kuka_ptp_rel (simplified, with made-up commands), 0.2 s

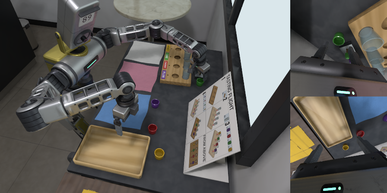R joints 128 45 -108 97 -63 97 -131, 430 -213 995, 0 0 -100, 0 100 0, 110. L joints 102 37 -107 59 85 -83 81, 606 356 860, 17 26 -95, -85 53 0, 64. Torso joints 273. Base. Camera 697 -627 1665, -28 62 -73, 90 43 1

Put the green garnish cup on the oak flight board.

L: PTP_REL {A1 -0.81, A2 0.10, A3 0.01, A4 0.17, A5 -0.35, A6 0.71, A7 0.32}
